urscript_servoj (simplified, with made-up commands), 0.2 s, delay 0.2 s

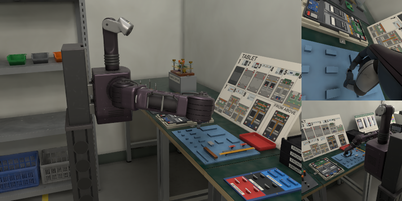R joints 88 49 -100 120 73 -42 19, 441 -44 35, -1 6 -100, 52 85 5, 2, tips 15 28 90, 16 48 92, 5 37 54, -9 35 48, -18 34 44. Torso joints 540. Base. Camera -90 -1266 565, 23 93 -28, 97 -24 -2
servoj([1.5408, 0.8560, -1.7493, 2.0926, 1.2786, -0.7304, 0.3259])
rq_move(250)
set_thumb([0.015, 0.028, 0.090])
set_index([0.016, 0.048, 0.092])
set_middle([0.005, 0.037, 0.054])
set_ring([-0.009, 0.035, 0.048])
set_little([-0.018, 0.034, 0.044])
set_torso([0.540])
set_base([0.000, 0.000, 0.0000])

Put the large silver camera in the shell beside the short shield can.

servoj([1.4505, 0.6189, -1.6512, 2.0304, 0.8717, -0.9413, 0.9269])
rq_move(255)
set_thumb([0.015, 0.034, 0.088])
set_index([0.016, 0.043, 0.090])
set_middle([0.005, 0.038, 0.054])
set_ring([-0.009, 0.035, 0.049])
set_base([0.000, 0.000, 0.0002])
